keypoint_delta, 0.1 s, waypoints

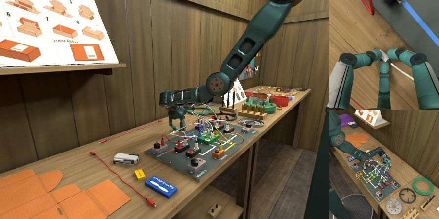R 76 378 959, 17 94 29, -50 33 -80, 12, tips 0 -14 151, 13 8 152, -12 7 152. Base. Camera 396, -1 27 96, 100 3 0

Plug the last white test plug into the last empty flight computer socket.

R502490502494504489506496508t500506498i491494495m510494495 B500500500
